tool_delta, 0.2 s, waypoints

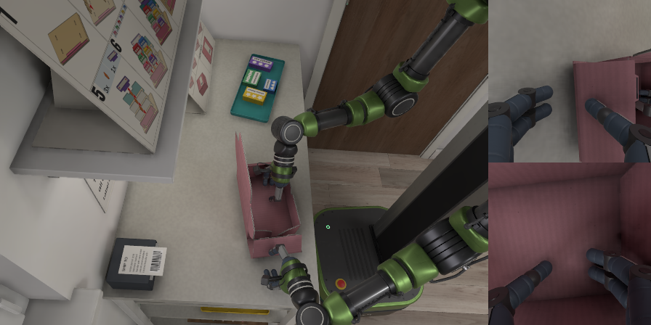R 152 1002 562, -14 99 0, -14 -2 99, 40, tips 0 -29 146, 12 28 146, -12 29 146. L 142 975 315, -31 78 54, 3 -55 83, 38, tips 0 27 145, 12 -28 147, -12 -28 146. Base. Camera 1823, 6 83 55, 100 -7 0

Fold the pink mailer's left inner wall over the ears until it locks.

R497501514500500500511t500493501i500500500m500508503 L508534503488513510503t500503501i500500500m500501500 B500500500
